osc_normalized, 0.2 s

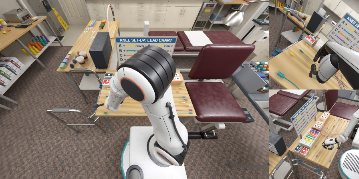R 435 339 105, 10 6 -99, 98 13 11, 3, tips 24 49 155, 25 84 157, 9 62 105, -14 57 94, -30 56 84. Base. Head 0 54. Camera 13 158 864, 58 0 -81, 0 -100 0

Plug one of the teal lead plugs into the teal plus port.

[-0.127, 0.070, -0.024, 0.155, 0.052, -0.039, 0.96, 0.000, 0.000, 0.000, 0.000, 0.000, 0.000, 0.000, 0.000, 0.000, 0.000, 0.000, 0.000, 0.000, 0.000, 0.000, 0.000, 0.000, 0.000, 0.000, 0.000]
